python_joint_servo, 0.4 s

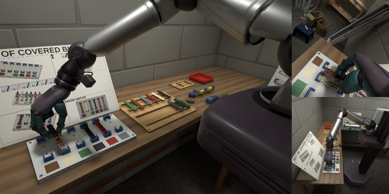R joints 1 74 57 86 -39 28 -45, 451 397 63, -1 -1 -100, -12 99 -1, 10, tips 15 35 124, 24 59 125, 6 60 125, -10 42 56, -22 42 51. Torso joints 749. Base. Camera -33 405 398, 74 -50 -45, -53 -85 6
arm.servo_j([0.013, 1.297, 0.987, 1.495, -0.686, 0.490, -0.784])
arm.gripper.move(0.010)
arm.move_thumb(0.015, 0.035, 0.124)
arm.move_index(0.024, 0.059, 0.125)
arm.move_middle(0.006, 0.060, 0.125)
arm.move_ring(-0.010, 0.042, 0.056)
arm.move_little(-0.022, 0.042, 0.051)
torso.move(0.749)
base.move(0.000, 0.000, 0.000)

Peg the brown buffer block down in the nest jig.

arm.servo_j([-0.079, 1.343, 0.960, 1.413, -0.690, 0.468, -0.766])
arm.gripper.move(0.000)
arm.move_thumb(0.017, 0.050, 0.119)
arm.move_index(0.023, 0.051, 0.122)
arm.move_middle(0.005, 0.053, 0.122)
arm.move_ring(-0.011, 0.042, 0.056)
arm.move_little(-0.021, 0.042, 0.051)
